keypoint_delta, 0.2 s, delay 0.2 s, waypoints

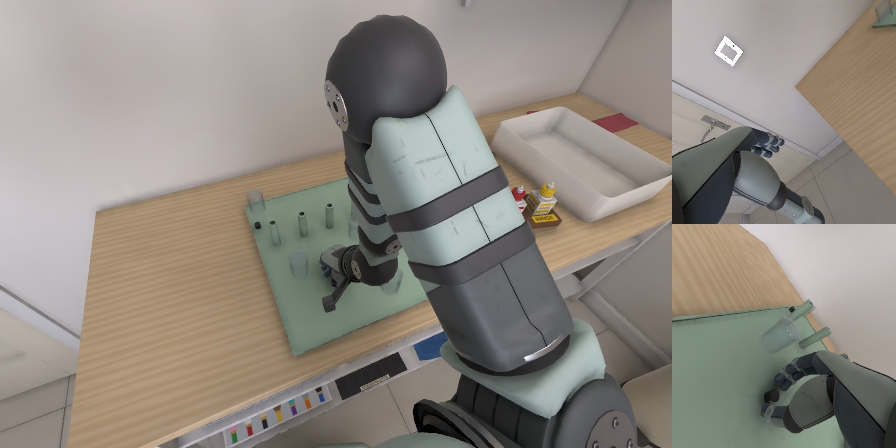R -2 576 353, 0 100 2, -53 -1 84, 28, tips 13 19 104, 19 60 105, 5 59 105, -8 34 55. L -493 396 83, 0 100 0, 54 0 -84, 81, tips 13 10 103, 18 -89 104, 3 -89 105, -11 -90 102. Base. Head -33 48. Camera 600, 0 75 66, 100 0 0

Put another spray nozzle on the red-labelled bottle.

R500500501495500506505500490t500504500i500496500m500494500r500500500 L500500500 B500501500 E501500
